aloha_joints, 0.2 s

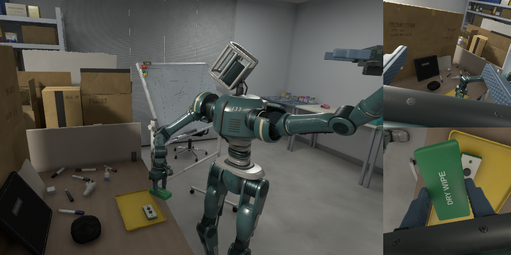R joints 44 34 -62 102 53 -96 134, 420 -146 145, 0 0 -100, 98 22 0, 51. L joints 147 73 -86 40 154 -105 136, 332 521 826, 49 -87 2, -87 -49 -4, 110. Torso joints 499. Base. Camera 1054 777 809, -64 -71 -28, -75 66 4
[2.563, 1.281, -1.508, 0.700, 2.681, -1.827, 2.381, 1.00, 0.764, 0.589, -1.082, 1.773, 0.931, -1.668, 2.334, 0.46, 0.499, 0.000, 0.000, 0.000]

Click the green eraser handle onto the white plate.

[2.563, 1.283, -1.508, 0.702, 2.682, -1.826, 2.382, 1.00, 0.715, 0.543, -1.077, 1.648, 0.865, -1.589, 2.531, 0.37, 0.499, 0.000, 0.000, 0.000]
